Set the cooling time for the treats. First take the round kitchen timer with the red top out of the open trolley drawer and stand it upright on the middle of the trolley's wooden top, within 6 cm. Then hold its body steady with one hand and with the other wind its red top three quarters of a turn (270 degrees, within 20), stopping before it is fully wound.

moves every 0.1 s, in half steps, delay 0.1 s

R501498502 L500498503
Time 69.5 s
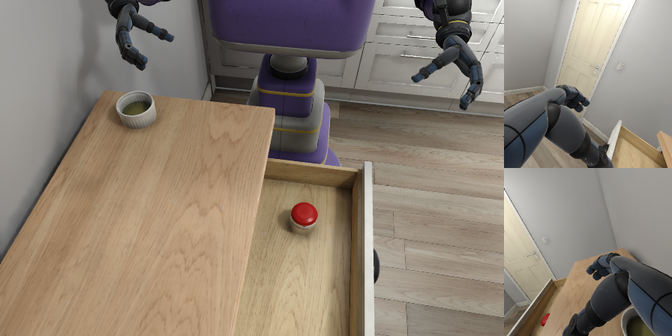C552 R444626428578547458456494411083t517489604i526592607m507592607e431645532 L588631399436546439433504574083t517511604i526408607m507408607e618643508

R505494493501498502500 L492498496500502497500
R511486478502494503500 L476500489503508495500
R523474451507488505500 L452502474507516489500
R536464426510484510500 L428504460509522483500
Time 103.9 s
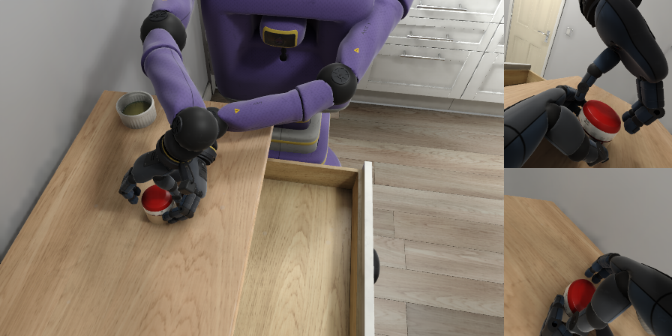C552 R449657356500600500400500506068t517499606i526582606m507582606e450617428 L450670359422541453449501586056t517498606i526427606m507427606e542646423

R499498504500440500500
R501498504502428500500e421508523
R501496504501422498500
R500498502500418498500
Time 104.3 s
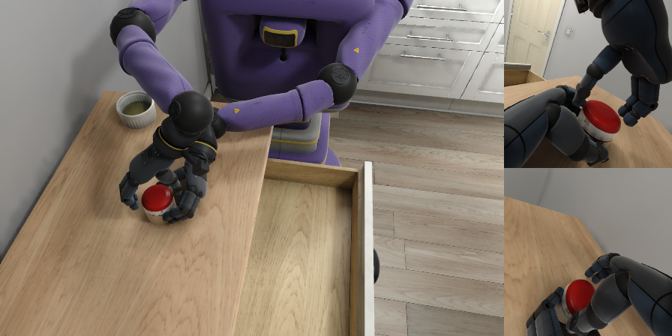C552 R449657356499600500407499464068t517499606i526582606m507582606e433617432 L450670359422541453449501586056t517498606i526427606m507427606e542646423

R502498501500418498500
R503498503500418500500
R503496503500418500500
R500498502500422500500
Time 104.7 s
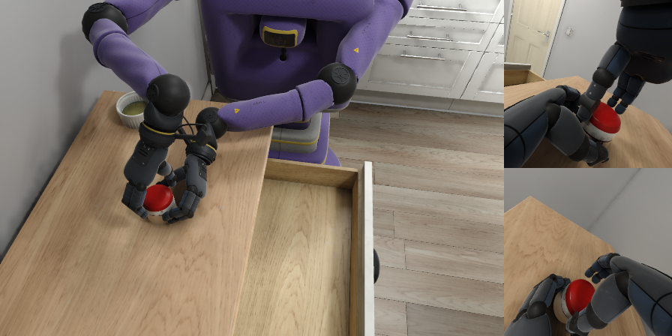C552 R449657356500600500439500421068t517499606i526582606m507582606e417618439 L450670359422541453449501586056t517498606i526427606m507427606e543646423

R500502502500438498500
R502504501500456500500
R502502501500478500500
hold
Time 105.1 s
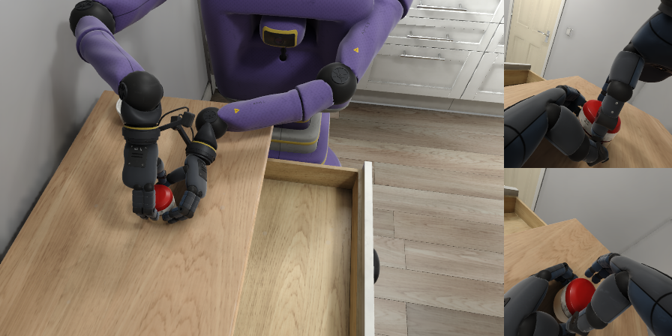C552 R449658356500600500486500401068t517499606i526582606m507582606e410620444 L450670359422541453449501586056t517498606i526427606m507427606e543646423

hold
Rt500502500i500498500m500497500
Rt500504500i500495500m500495500
Rt500504500i500495500m500495500
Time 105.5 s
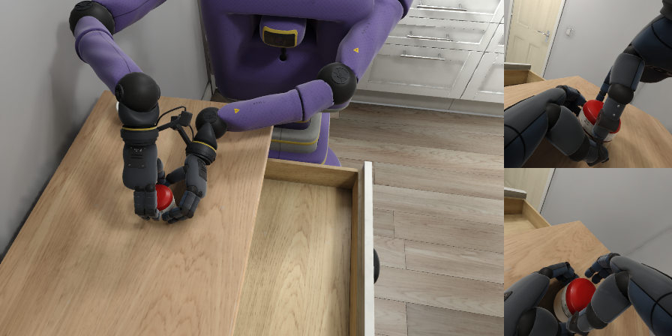C552 R449658356500600500492500400067t517499606i526582606m507582606e410620444 L450670359422541453449501586056t517498606i526427606m507427606e542646423

Rt500504500i500495500m500495500
Rt500499500i500495500m500495500
Ri500495500m500495500
Ri500495500m500495500
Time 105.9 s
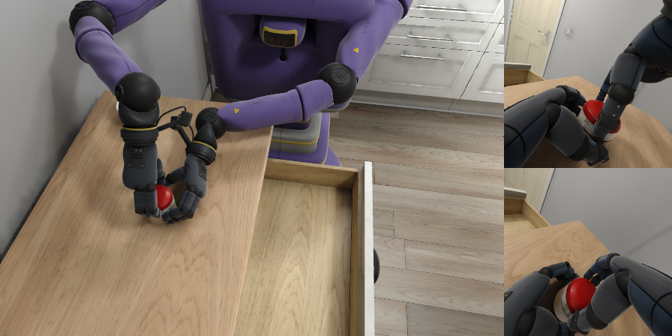C552 R449658356500600500492500400058t517502606i526575606m507575606e410620444 L450670359422541453449501586056t517498606i526427606m507427606e542646423

Rt500505500i500498500m500499500
R503498503t500514500i500494499m500498499
Rt501521499i500489498m500495499
Ri500487498m500494499
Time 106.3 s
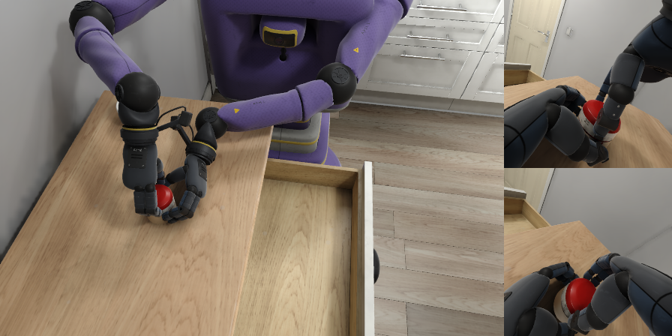C552 R449658356500600499492500400055t517503606i526573606m507573606e410620444 L450670359422541453449501586056t517498606i526427606m507427606e542646423

Rt501520499i500485498m500492499
Rt501520499m500491499
R502498501500512500500
R502498501500532500500t501517499i500488498m500494499
R503498503500554502500t501511500i500492499m500496500
R503498503500570502500t500507500i500495500m500498500
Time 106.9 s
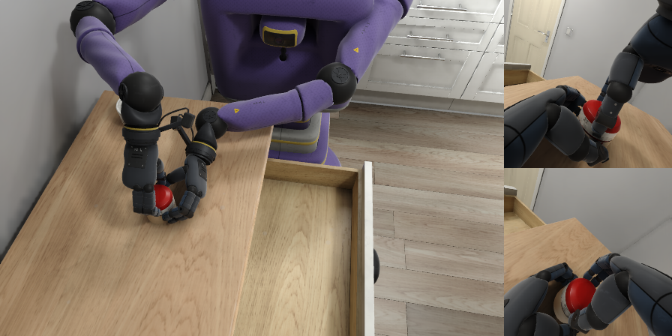C552 R449658356500600500485500401053t517504606i526572606m507572606e411620443 L450670359422541453449501586056t517498606i526427606m507427606e542646423

R503498503500580500500
R504498501500584500500
R504498501500584502500t501507500
R505496503499582502500
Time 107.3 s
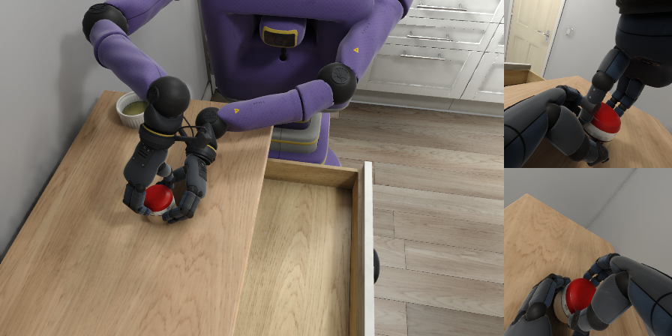C552 R448658356501600500431500428055t516503605i526573607m507573607e421618437 L450670359422541453449501586056t517498606i526427606m507427606e542646423

R503496503499580502500
R503498503500578500500t502508501
R505496503500568500500
R504496501500554500500
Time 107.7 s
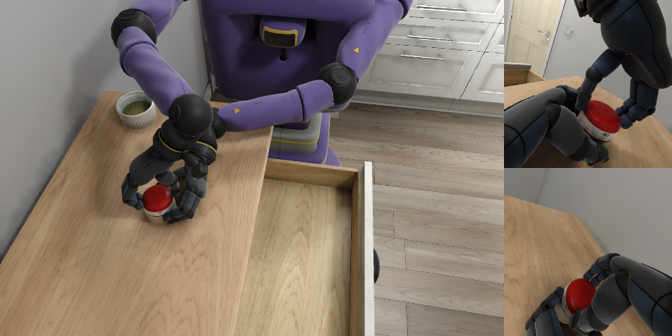C552 R448658356500600500402500480055t516503605i526573607m507573607e438618430 L450670359422541453449500586056t517498606i526427606m507427606e542646423

R503498503500536500500
R503498505500516500500
R503498503500504500500
Rt503507500m500496499
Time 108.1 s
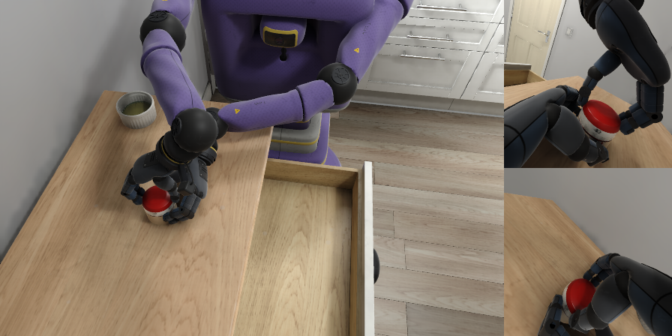C552 R449658356500600500400500508054t516504606i526573607m507573607e451617428 L450670359422541453448500586056t517498606i526427606m507427606e542646423

hold
hold
Rt502503500i500497500m500498500 Lt501491501i500506500m500503500
Rt499500500i500501500m500501500 Lt499500500i500501500m500501500
R503496505t500498500i500502500m500502500 Lt500502500i500498500m500498500
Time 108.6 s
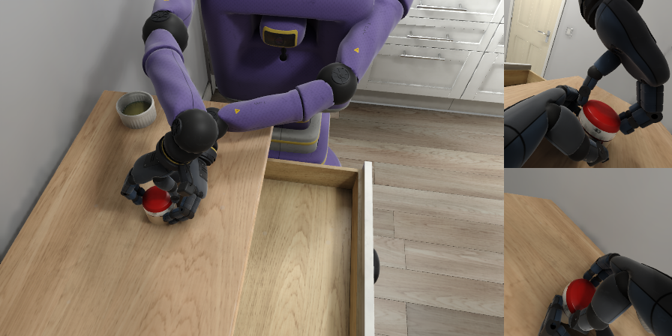C552 R449658356500600500400500509054t516503606i526573607m507573607e452617428 L450670359422541453448500586057t517498606i526426607m507426607e543646423

Rt500496500i500504500m500504500 Lt500504500i500496500m500496500
Rt500490500i500512500m500513500 Lt500510499i500487500m500487500
Rt501488499i500516500m500519499 Lt500511498i500480499m500484500
Rm500514499 Li500486499
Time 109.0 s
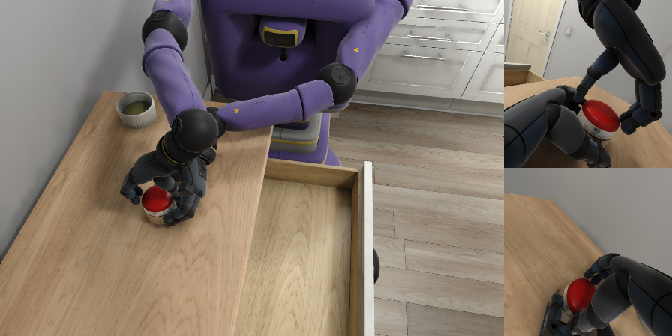C552 R449658356500600500400500509070t516496606i526582607m507582607e452617428 L450670359422541453449501586074t517506606i526417607m507417607e542646423

Rt501492498m500506500 Li500491499m500495500
Rt501493498
Rt500492497
hold
Rt500492497 Li500499500
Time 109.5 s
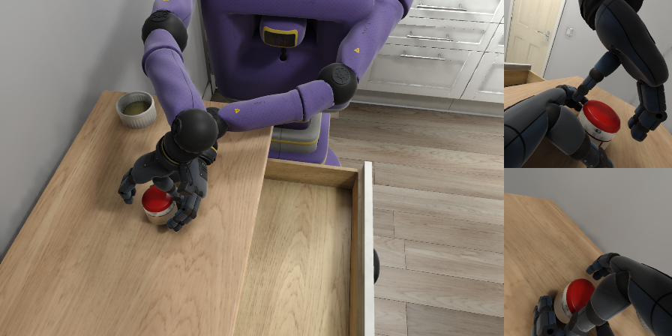C552 R449658356500600500400500509083t517492605i526592607m507592607e452617428 L451670359422541453448501586083t517511604i526406606m507406606e543646423

hold
Rt500492497 Li500500501
Rt500492497 Li500501500
Rt500491497
Li500501500
Li500501500
Rt500491497
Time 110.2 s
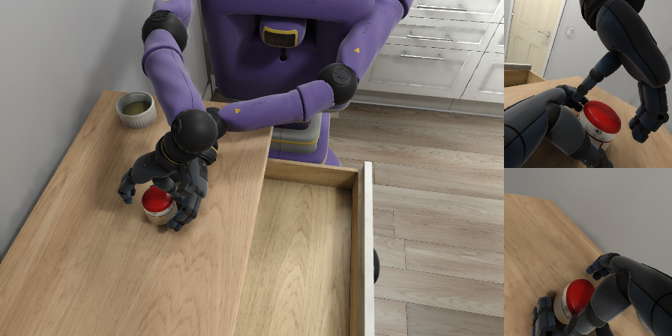C552 R448658356500600500400500509083t517490604i526592607m507592607e452617428 L451670359422541453448501586083t517512604i526407606m507407606e543646423

Li500501500
Li500501500
R505496505 Li500502500
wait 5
Li500502501
R505490505 L502496508
R505480505 L511492512
R506462507498498499500t501492497 L526486521e531500482
